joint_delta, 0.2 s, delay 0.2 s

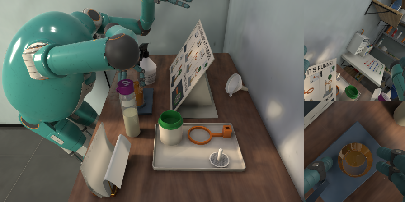R joints 128 50 -80 139 -92 100 62, 369 -99 103, 31 -22 -92, -58 -81 0, 62, tips 0 -40 145, 12 39 146, -12 39 146. L joints 76 55 0 126 -103 50 -50, 518 64 413, 51 -86 4, -78 -44 45, 126, tips 0 75 145, 12 -74 147, -12 -74 147. Torso joints 338. Camera 557 -866 613, -13 79 -60, 99 11 -7

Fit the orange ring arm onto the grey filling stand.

R619571543456636505393485t500508500i500492500m500492500 L501500499499499500500500
